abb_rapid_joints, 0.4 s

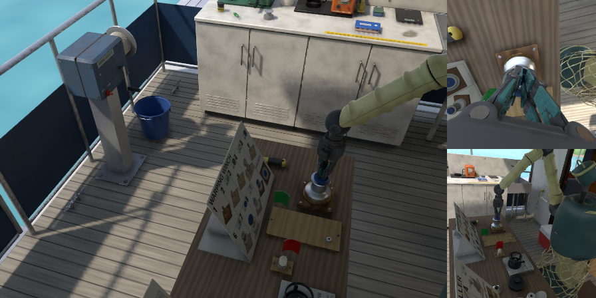R joints 161 7 -11 120 -5 -40 108, 605 -345 962, 1 1 -100, -89 45 0, 9. Torso joints 510. Camera 654 686 1960, 24 -70 -68, -95 -32 0
MoveAbsJ [161.3,7.3,-10.6,119.9,-4.7,-40.2,107.8], vmax, fine, tool0;
g_MoveTo 9.0;
Set_torso [510.0];

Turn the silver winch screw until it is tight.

MoveAbsJ [161.6,7.5,-10.3,119.9,-5.1,-40.4,107.8], vmax, fine, tool0;
g_MoveTo 49.2;
